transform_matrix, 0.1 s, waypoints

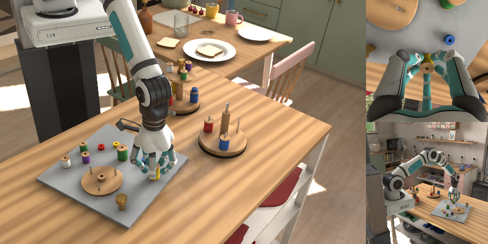R 695 81 50, 0 0 -100, 22 98 0, 36, tips 0 -25 147, 25 -8 146, 16 22 146, -16 21 147, -25 -8 147. Base. Camera 1370 -234 754, -69 41 -59, 48 88 5
matrix: -0.976 0.216 -0.001 0.695 0.216 0.976 0.003 0.081 0.002 0.003 -1.000 0.050; gripper: 0.036; thumb: 0.000 -0.025 0.147; index: 0.025 -0.008 0.146; middle: 0.016 0.022 0.146; ring: -0.016 0.021 0.147; little: -0.025 -0.008 0.147
base: 0.000 0.000 0.000

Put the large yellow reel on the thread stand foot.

matrix: -0.976 0.216 0.000 0.696 0.216 0.976 0.005 0.081 0.001 0.005 -1.000 0.051; gripper: 0.030; thumb: 0.000 -0.021 0.147; index: 0.022 -0.007 0.146; middle: 0.013 0.018 0.146; ring: -0.013 0.018 0.147; little: -0.022 -0.007 0.147
